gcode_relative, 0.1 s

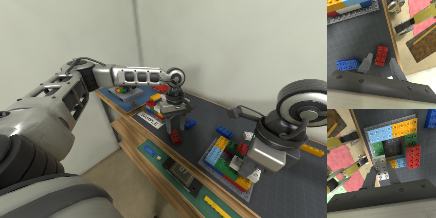R 358 -60 104, 1 0 -100, 98 -19 0, 30. L 408 180 71, -13 -16 -98, -77 64 0, 48. Base. Camera 113 48 406, 67 44 -59, 55 -84 0

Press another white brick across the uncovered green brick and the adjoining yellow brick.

T1 G91 G1 X0.4 Y-0.7 Z-9.8 A-0.3 B0.4 C0.5 S0.0
T2 G91 G1 X0.0 Y0.2 Z-9.0
